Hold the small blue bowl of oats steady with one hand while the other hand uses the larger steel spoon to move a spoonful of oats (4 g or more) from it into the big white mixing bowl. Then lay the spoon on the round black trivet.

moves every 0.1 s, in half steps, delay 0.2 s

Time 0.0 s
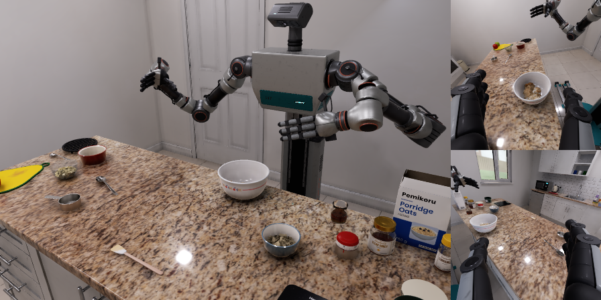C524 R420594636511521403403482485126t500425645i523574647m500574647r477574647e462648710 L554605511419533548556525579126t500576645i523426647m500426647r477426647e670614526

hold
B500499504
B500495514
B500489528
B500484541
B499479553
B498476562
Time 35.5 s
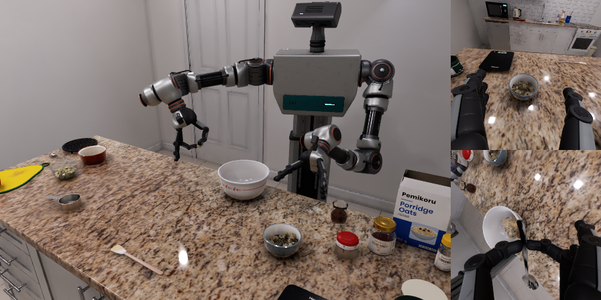C524 R472626528541588478409538482004t500486629i523585642m500508631r477584642e443590622 L554637477446535423418500558126t500575645i523426647m500426647r477426647e641663565

hold
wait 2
B499496499
B496490497
B493482494
B491474490
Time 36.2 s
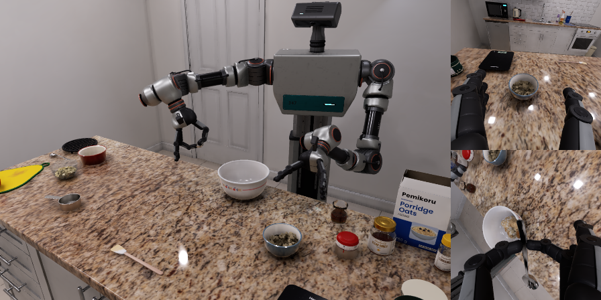C524 R471625528541588478409538483004t500486629i523585642m500508631r477584642e441590624 L553637477446535423418500558126t500575645i523426647m500426647r477426647e639663566

B489466488
B487460486
B485454484
B484448481
B483443480
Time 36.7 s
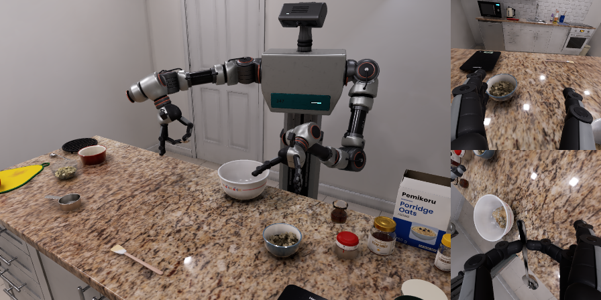C524 R451626545540588476408538487004t500486629i523585642m500508631r477584642e424590643 L531637490443535426421500561126t500575645i523426647m500426647r477426647e618663576

B483439479
B484436478
B484434477
B484433477
B486433477
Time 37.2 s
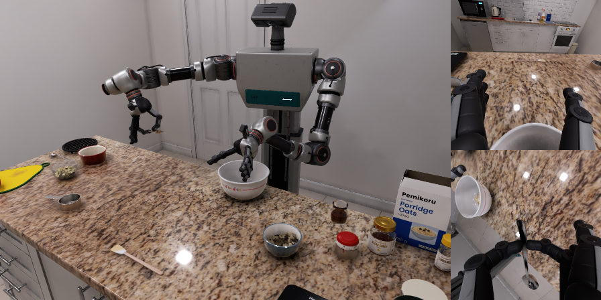C524 R414626576538588473408538494004t500486629i523585642m500508631r477584642e394590677 L489637515437535431426500567126t500575645i523426647m500426647r477426647e582663594

B488433477
B489435478
B491438479
B493442480
B493447482
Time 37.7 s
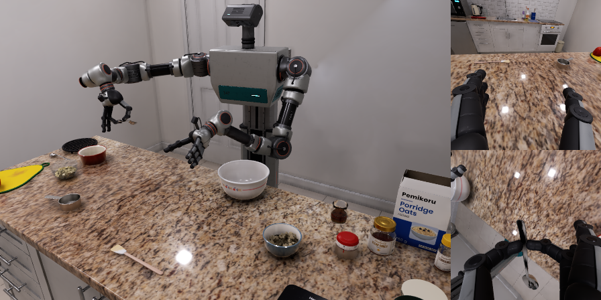C524 R379626607536588470408538501004t500486629i523585642m500508631r477584642e370590705 L449637540432535436432500573126t500575645i523426647m500426647r477426647e552663609

B495452484
B497459486
B497466488
B498473491
B499481493
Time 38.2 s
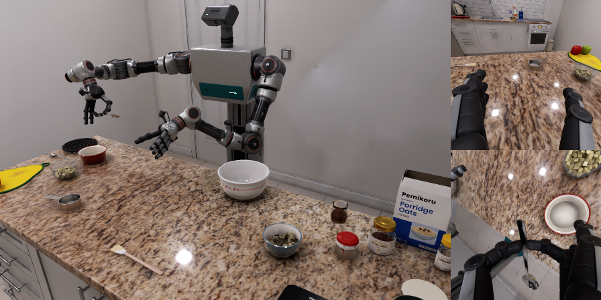C524 R348626635534588467408538508004t500486629i523585642m500508631r477584642e345590735 L413637564427535441437500578126t500575645i523426647m500426647r477426647e519663626

B500490496
hold
hold
hold
hold
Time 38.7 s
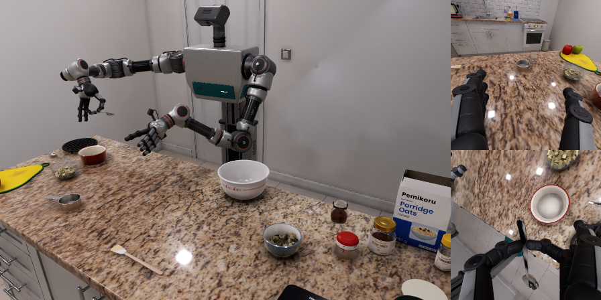C524 R341626642533588467408538509004t500486629i523585642m500508631r477584642e341590740 L404637569426535442438500579126t500575645i523426647m500426647r477426647e513663629

hold
hold
hold
hold
hold
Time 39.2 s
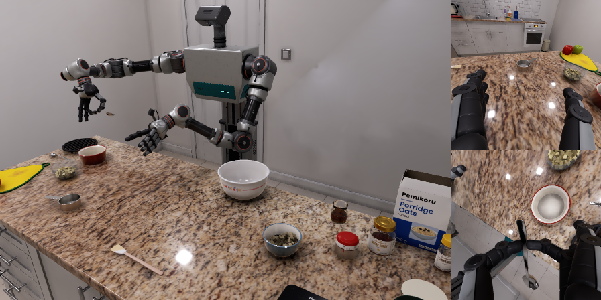C524 R341626642533588467408538509004t500486629i523585642m500508631r477584642e341590740 L405637569426535442439500579126t500575645i523426647m500426647r477426647e514663628

hold
R483516506506496503500
R463532509513494508500
R447546511518492514500
R438554517523488517500i500499500m500495497
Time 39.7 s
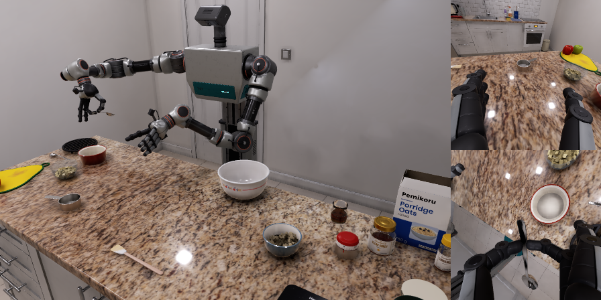C524 R339628642532590470407536509004t500486629i523585642m500508631r477584642e341591738 L405637569426535442438500579126t500575645i523426647m500426647r477426647e514663628

R434552519523486519500i500500499
R432548520523486519500i500501499r500501499
R432544520523484521500i500503498r500503499
R436544519521484523500i500504498r500504498
R438548519519484524500i500504498r500504498
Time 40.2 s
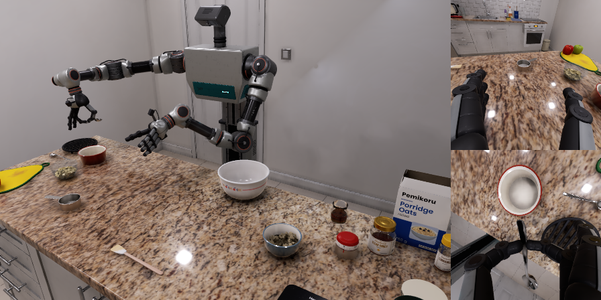C524 R321642647520598492402520503003t500486629i523584641m500507630r477585641e341591728 L405637569426535442438500579126t500575645i523426647m500426647r477426647e514663628

R438552519517484524500i500504498
R444554516515484522500r500502498
R453552513513486518500
R467542509510490515500
R481526507505494509500
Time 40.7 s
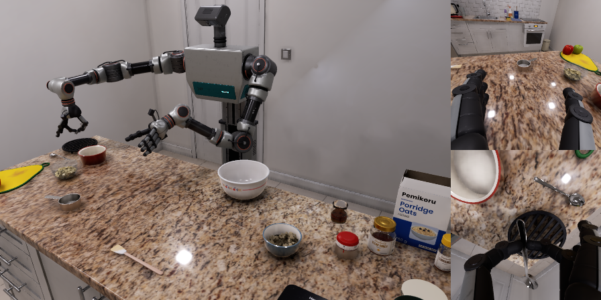C524 R306654652502600508400502491003t500486629i523589639m500507630r477589639e342592722 L405637569426535442438500579126t500575645i523426647m500426647r477426647e514663628

R492512503
R498504502500498502500r500500501
R500500500t500503498i500498501m500496498r500498502
Ri500497502r500496503
Ri500496502
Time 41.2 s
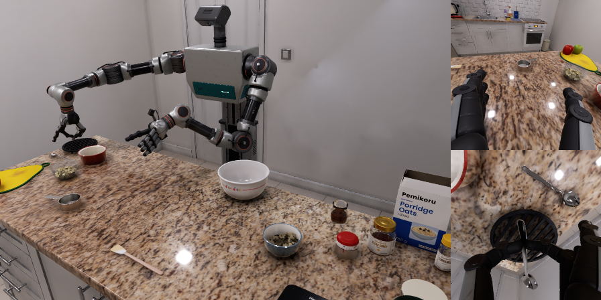C524 R301661654494599513401496485003t500486629i523590639m500507630r477590638e342594720 L405637569426535442439500579126t500575645i523426647m500426647r477426647e514663628

Ri500497502r500497502
R500510500
R500530500
R502540500
R502538498
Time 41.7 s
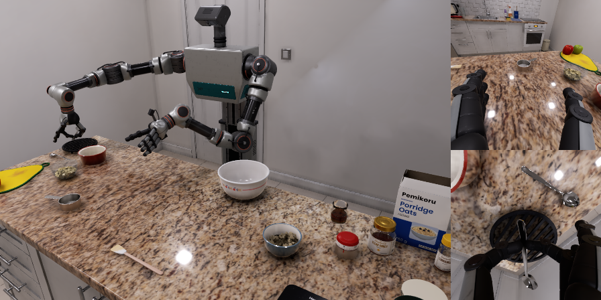C524 R301661654494599513401496485004t500486629i523586641m500507630r477586641e342594719 L405637569426535442439500579126t500575645i523426647m500426647r477426647e514663628

R500534500
R500530502
R500524500
R500520500
R500512500
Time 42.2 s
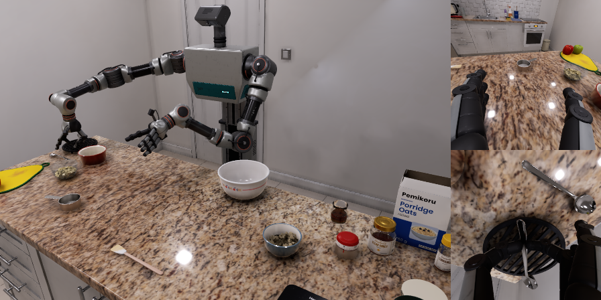C524 R301672654494599513401496485004t500486629i523585642m500507630r477586642e343599718 L405637569426535442438500579126t500575645i523426647m500426647r477426647e514663628

R500504500
hold
R500500500
hold
Rt500502499m500498499
R500498500t500500501m500499500
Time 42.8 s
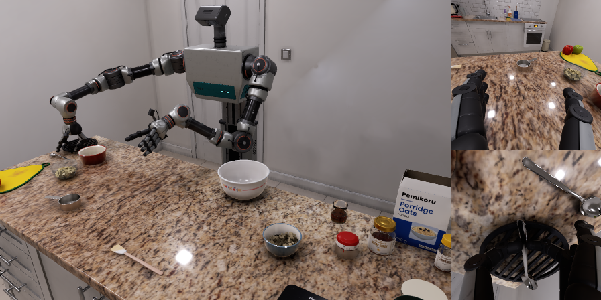C524 R301674654494599513401496485004t500486629i523585642m500507630r477586642e343600717 L405637569426535442439500579126t500575645i523426647m500426647r477426647e514663628

Rt500499500m500501500
R500498500t500498500m500502500
Rt500497499m500503499
Rt500497500m500503500
Rt500492500i500507496m500510500r500507496
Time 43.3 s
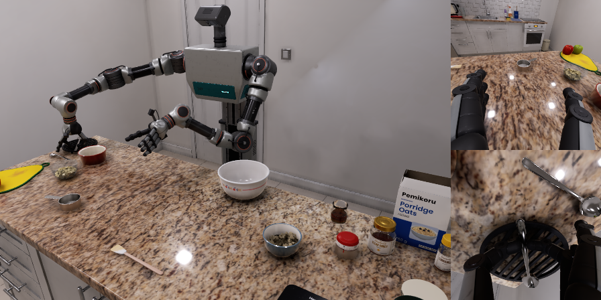C524 R301674653494599513401496485007t500484629i523585642m500509630r477586642e343599717 L405637569426535442439500579126t500575645i523426647m500426647r477426647e514663628

Rt500488500i500512492m500515500r500512492
R500496500t500484500i500512491m500519500
R500488500t500484506i500510492m500519506
R500476500t500487508i500507494m500515508r500504497
R500460500t500492505r500504497
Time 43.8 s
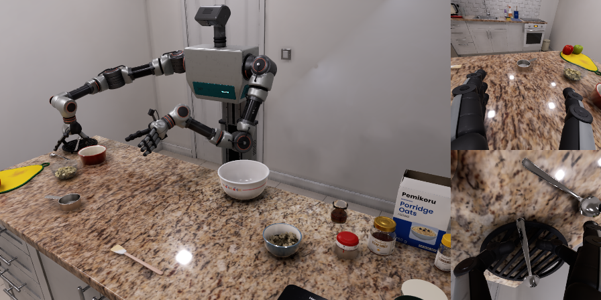C524 R301673653494599513401496485042t500469630i523598633m500529632r477596635e343599718 L405637569426535442439500579126t500575645i523426647m500426647r477426647e514663628

R504448501496500503500r500504497
R509438507491500507500r500504496
R516438512486498512500i500501499r500504496
R520442515480496517500r500503497
R525450517476496519500t500499500
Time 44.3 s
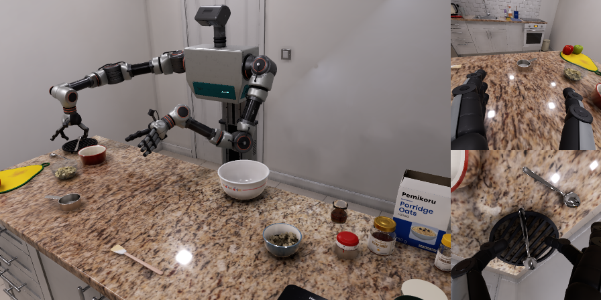C524 R302659654488599506402489485059t500461636i523602629m500538638r477601631e341593727 L405637569426535442439500579126t500575645i523426647m500426647r477426647e514663628

R527462517474496520500
R524474515476496517500
R518484512482496513500
R511492507489498506500
hold
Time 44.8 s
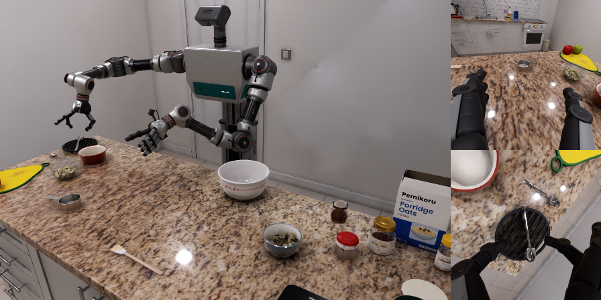C524 R308649658471594484406469486060t500460636i523602629m500538638r477602629e342589749 L405637569426535442439500579126t500575645i523426647m500426647r477426647e514663628

R500500500500500500500
hold
hold
hold
hold
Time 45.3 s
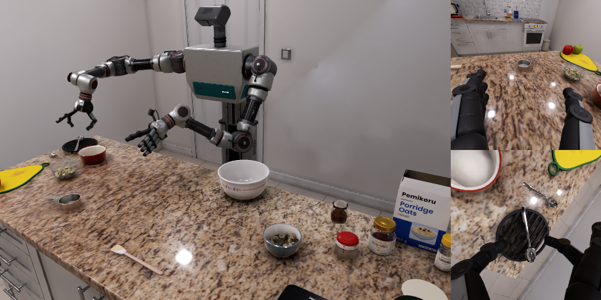C524 R309649659470594483406468486060t500460636i523602629m500538638r477602629e342589750 L405637569426535442439500579126t500575645i523426647m500426647r477426647e514663628

hold
hold
hold
hold
hold
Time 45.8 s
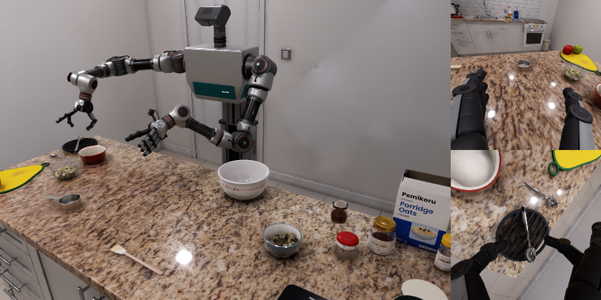C524 R309649659470594483406468486060t500460636i523602629m500538638r477602629e342589750 L405637569426535442439500579126t500575645i523426647m500426647r477426647e514663628

hold
hold
hold
hold
hold
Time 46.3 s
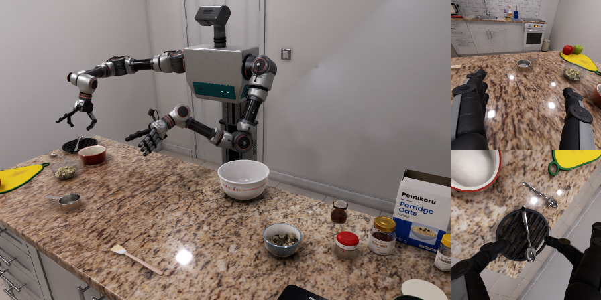C524 R309649659470594483406468486060t500460636i523602629m500538638r477602629e342589750 L405637569426535442439500579126t500575645i523426647m500426647r477426647e514663628

hold
hold
hold
hold
hold
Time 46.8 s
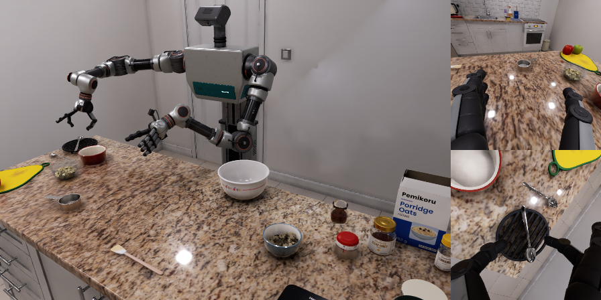C524 R309649659470594483406468486060t500460636i523602629m500538638r477602629e342589750 L405637569426535442439500579126t500575645i523426647m500426647r477426647e514663628

hold
hold
hold
hold
hold
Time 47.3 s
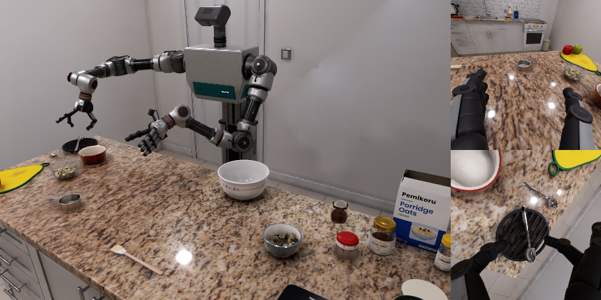C524 R309649659470594483406468486060t500460636i523602629m500538638r477602629e342589750 L405637569426535442439500579126t500575645i523426647m500426647r477426647e514663628

done
